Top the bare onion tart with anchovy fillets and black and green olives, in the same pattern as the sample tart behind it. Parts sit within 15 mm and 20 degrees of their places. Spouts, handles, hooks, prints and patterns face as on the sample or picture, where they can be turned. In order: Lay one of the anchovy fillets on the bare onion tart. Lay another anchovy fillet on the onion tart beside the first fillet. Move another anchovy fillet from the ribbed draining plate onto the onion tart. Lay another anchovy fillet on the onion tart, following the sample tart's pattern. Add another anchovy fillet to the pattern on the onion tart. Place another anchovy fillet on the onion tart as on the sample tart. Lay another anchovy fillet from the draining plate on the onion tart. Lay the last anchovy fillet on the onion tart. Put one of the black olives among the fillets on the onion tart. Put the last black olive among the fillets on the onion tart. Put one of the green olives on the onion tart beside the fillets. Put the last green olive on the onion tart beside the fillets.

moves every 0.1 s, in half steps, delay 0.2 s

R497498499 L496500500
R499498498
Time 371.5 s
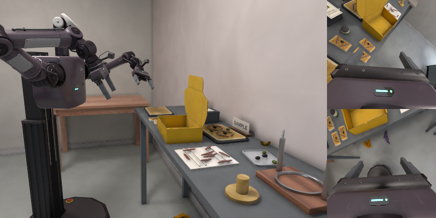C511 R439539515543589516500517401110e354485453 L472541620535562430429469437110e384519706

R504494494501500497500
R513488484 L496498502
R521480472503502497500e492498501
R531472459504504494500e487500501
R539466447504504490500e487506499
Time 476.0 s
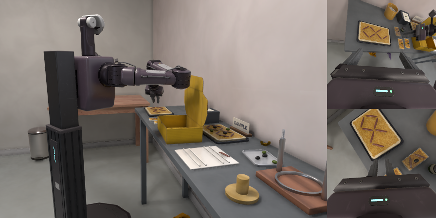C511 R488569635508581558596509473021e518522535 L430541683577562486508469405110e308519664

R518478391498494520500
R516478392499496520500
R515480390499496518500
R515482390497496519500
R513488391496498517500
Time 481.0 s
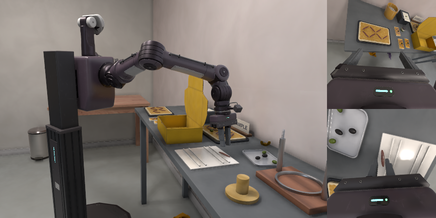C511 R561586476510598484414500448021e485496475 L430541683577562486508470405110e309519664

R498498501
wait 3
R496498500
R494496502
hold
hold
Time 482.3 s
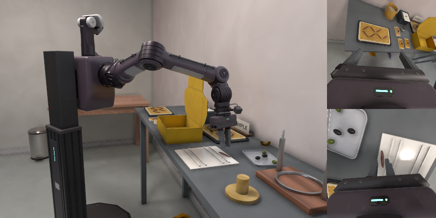C511 R562589475510598484414500448021e485496475 L430541683577562486508469405110e309519664

R498520496
R497510499
R497506499
hold
hold
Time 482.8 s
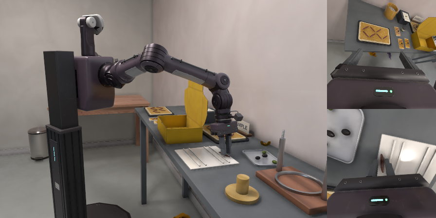C511 R562594474510598483414500449021e487499476 L429541683577562486508469405110e309519664

R497506499500500500488
hold
hold
hold
hold
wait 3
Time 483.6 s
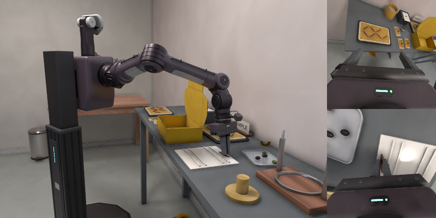C511 R562594473509598483414500449008e487499476 L429541683577562486508469405110e309519664

R501492502
R501478502
R498454501
R494440502502500499513
R489454511
R486480519
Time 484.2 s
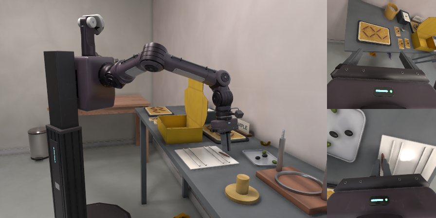C511 R562590474509598483414500449008e486497476 L430541683577562486508469405110e309519664

R491504515e500490504
R495514504e506490508
R498512501
hold
R497500499
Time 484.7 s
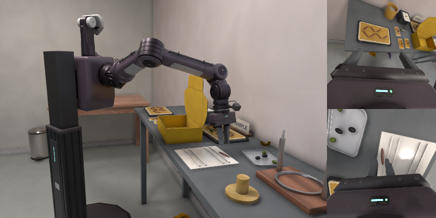C511 R560585477509598484414500449021e484493476 L430541683577562486508469405110e309520664

hold
hold
R504512488
R510526477500502500500
R509534479500504500500
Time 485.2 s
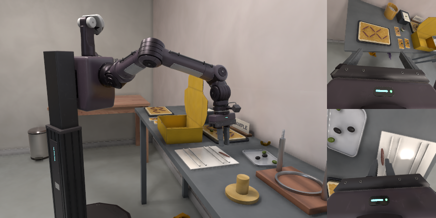C511 R560586477510598484414500449021e484493476 L430541683577562486508469405110e309520664

R506532489
R501522493
R497514499
hold
hold
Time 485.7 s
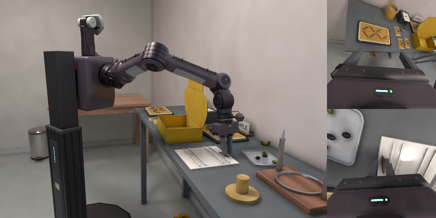C511 R563594472509598484413500451021e488497477 L430541683577562486508469405110e309520664

hold
R497498499499500498488
hold
R498498501500500500500
R498498501
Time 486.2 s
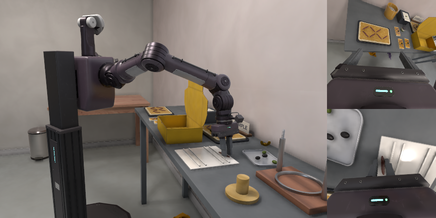C511 R563595472510598484413500451021e488497477 L430541683577562486508469405110e309520664

hold
hold
hold
hold
R497484499
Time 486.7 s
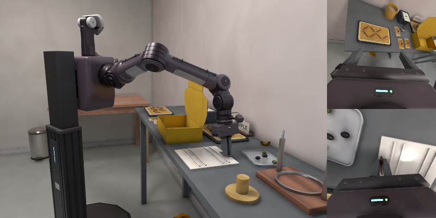C511 R563595473509598484413500451010e488497477 L430541683577562486508469405110e309520664

R497466499
R496444500
R493428503500496500500
R484414509501484497500
R477410514502474495500
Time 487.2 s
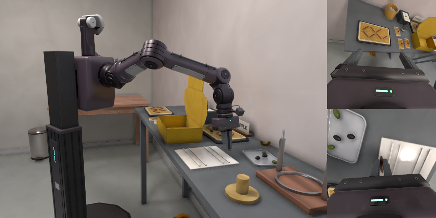C511 R563586472510598484413500450010e486495477 L430541683577562486508469405110e309520664

R473428518502468495500
R469452519502464495500
R470470521504462494500
R470480521507462495500
R469488519507462495500
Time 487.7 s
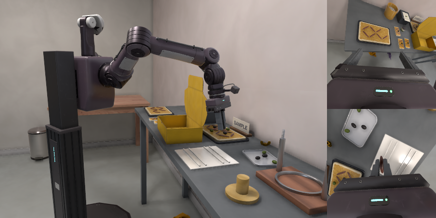C511 R556568477518598489431505428010e473484474 L430541683577562486508469405110e309520664

R469492519505464496500
R468494522505464496500
R468498522507462495500e460504486
R470498521507462497500e462506487
R467500520507464497500e468504491
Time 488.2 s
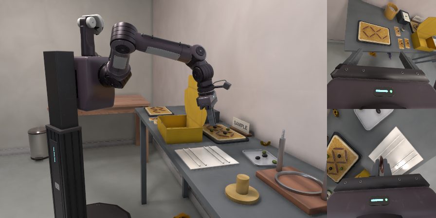C511 R548565483524597502461512409010e460481471 L430541683577562486508469405110e309520664

R468500522506464498500e470518484
R467498524506462498500e473526483
R464500523508462499500e476530484
R464500523508464499500e479538481
R466500527506464500500e484536483
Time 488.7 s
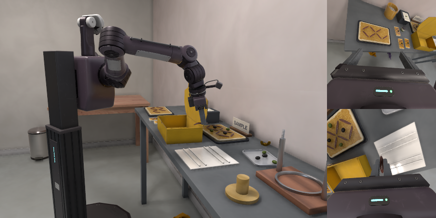C511 R539565490523596517497518402010e450485467 L430541683577562486508469405110e309519664

R465500530506462500500e488518492
R462500533507462501500
R462500533507464501500
R459500536507464501500
R458500539509462501500
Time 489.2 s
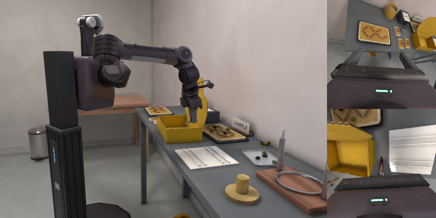C511 R530566498515594530532524408010e445491464 L430541683577562486508469405110e309519664

R456502544509462501500
R454502551507464501500e502504499
R453502558507464501500e508522492
R451500565507462501500e516528491
R451500574507462501500e521520493
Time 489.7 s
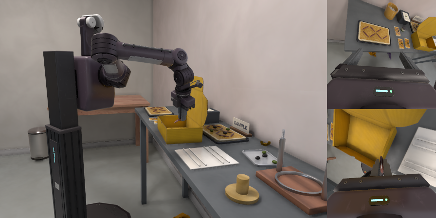C511 R518566511501592540561531427010e444490464 L429541683577562486508469405110e309519664

R450502583505464502500e529514497
R455502594504468500500
R459502601506472500500
R467500604506478500500
R474500606506484498500
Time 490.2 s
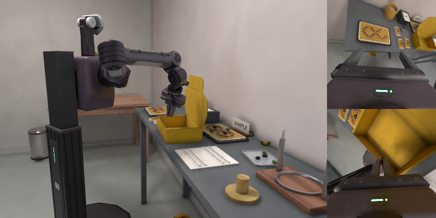C511 R505567535486590542582534453010e450496462 L429541683577562486508469405110e309520664

R481500607507488497500
R488502607506492498500
R493502609505498496500
R495502608505500496500
R497504607502502495500
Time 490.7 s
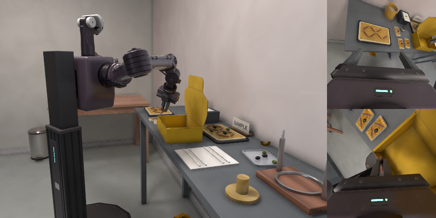C511 R499568565483588544587535466010e472503466 L429541683577562486508469405110e309520664

R499504608502504495500
R502504610502506495500
R501506608500506494500e593568620
R499508608499506492500e575554629
R499506608499506492500e557526628 Le500500500
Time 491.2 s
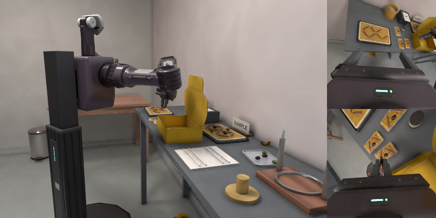C511 R499569596488588546588531463010e503518487 L430541683577562486508469405110e309520664

R500510606497508493500e544500627
R502510605496508491500e531480623
R503512607495508489500e521464623
R504514604493508488500e506452625
R504516604491508489500e492444629
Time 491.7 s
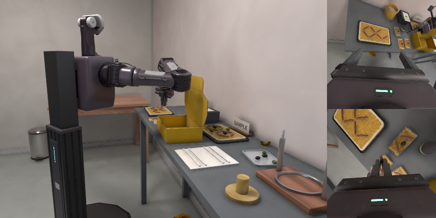C511 R500572626498590544587523457010e517523522 L430541683577562486508469405110e309520664

R505518602488508487500e477442633
R507520601486508486500e461450635
R507524596487508488500e447472634
R507526579487506490500e446492611 Le500500500
R505528559491504493500e452502583
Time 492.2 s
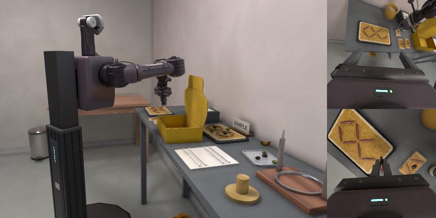C511 R502578656512594532585507448010e513509558 L430541683577562486508469405110e309519664

R502526532e470510549 Le501502502
R502522510499502498500
R502512499
R501506497
hold
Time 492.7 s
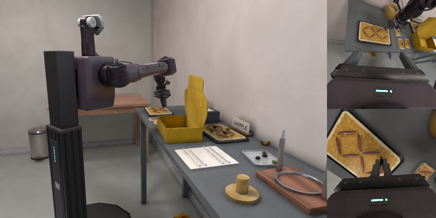C511 R502585668517595526584500445010e504509577 L430541683577562486508469405110e308519664

hold
hold
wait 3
R502498495
R504498494
hold
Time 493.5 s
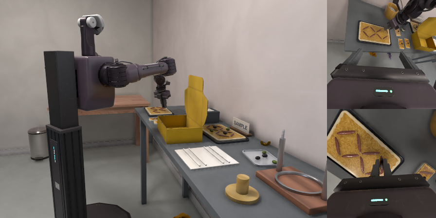C511 R503585668517595526584500445010e503509577 L430541683577562486508469405110e308519664

hold
hold
R498510496
R500522496
R500528496
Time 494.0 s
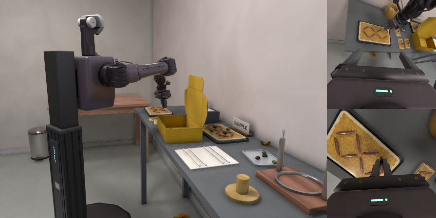C511 R503585667517595526584500445010e504509577 L430541683577562486508469405110e308519664

R500524496
R498516496
R498510496500500500511
hold
R501500497
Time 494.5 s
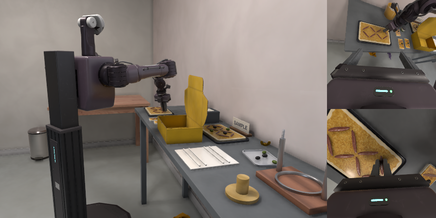C511 R503592667517595526584500445010e504512577 L430541683577562486508469405110e308519664

hold
hold
hold
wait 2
R500484496
R502468495
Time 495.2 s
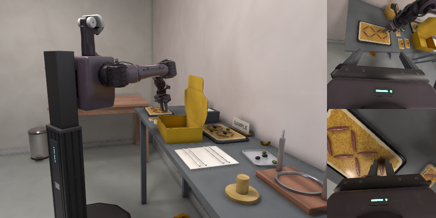C511 R503592667517595526584500445021e504513577 L430541683577562486508469405110e308519664

R510450487
R522436474502500499504
R540428455504500498500e520448453
R554428443504500498500e518430439
R560432436504500498500e519444430
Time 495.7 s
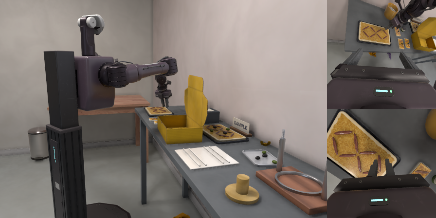C511 R506582664518595526584500445021e506508574 L430541683577562486508469405110e308519664

R563440433504500498500e517456426
R566446430505500496500e516466422
R568448429505500496500e514480423
R569454426504500498500
R570458424504500498500
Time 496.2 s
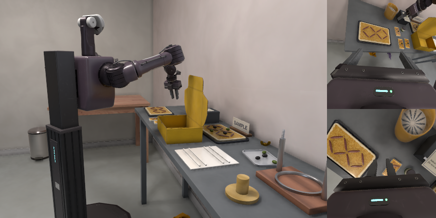C511 R523564647520593531584500445025e511493552 L430541683577562486508469405110e308519664

R571464421505500496500
R571470421505500496500
R570476419505500496500
R572480416505500496500
R572484416505500496500e493514436
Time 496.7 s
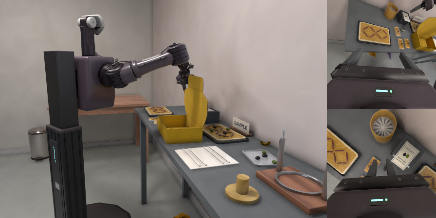C511 R542554627522591535584500445025e514494530 L430541683577562486508469405110e309519664

R569490415505502496500
R566494414505502496500
R566500412505502496500
R563504411505504496500
R560508408505504496500
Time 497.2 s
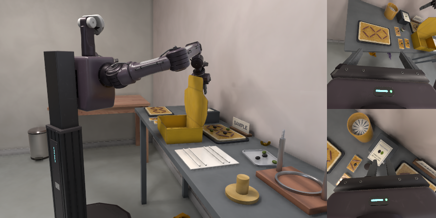C511 R562550603526588539583500445025e512500510 L430541683577562486508469405110e309519664

R557512407507504495500
R554514406507504495500
R550518406505506496500
R545520406505508496500
R542522403505508496500
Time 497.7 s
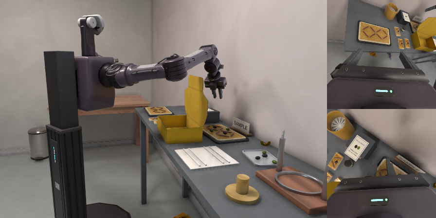C511 R579553578531585543582500442025e508510496 L430541683577562486508469405110e309520664

R539524402505508496500
R534526399505510496500
R530526399505512496500
R523528398505512496500
R518528397504512494500
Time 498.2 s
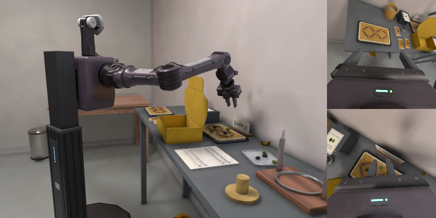C511 R591560551537581545577500436025e502518486 L430541683577562486508469405110e309520664

R516526396504514494500e470532475
R509526395505516496500e474536478
R504526394505516496500
R500524394502518495500
R494522392502520495500
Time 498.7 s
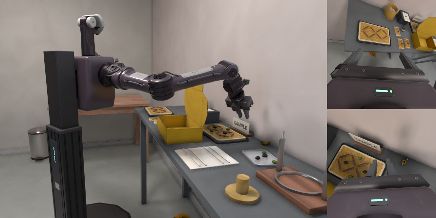C511 R597568522546578543568501427025e494527478 L430541683577562486508469405110e309519664

R488520392502520495500
R484518392502520495500e462528481
R480516394502522495500e463528483
R478518394502522495500e463524485
R478520399502522495500
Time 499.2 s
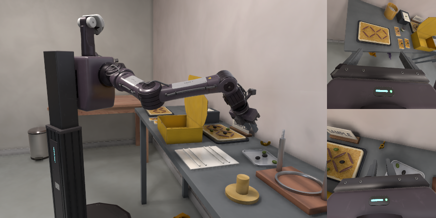C511 R596575491557574536554500416025e483534472 L430541683577562486508469405110e309519664

R481524417502518495500
R486526439501514497500
R490524465
R495522487500502500500
R498512496
